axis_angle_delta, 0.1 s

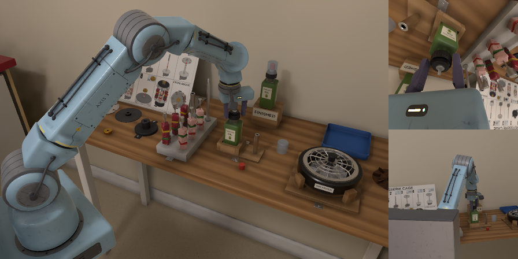R 653 -69 145, 1 0 -100, -88 48 0, 47. Base. Camera -34 -664 701, 55 61 -56, 74 -68 -1

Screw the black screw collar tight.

position: -0.3 -1.0 0.0; rotation: 0.00 0.00 1.00 26.7
base: 0.0 0.0 0.0
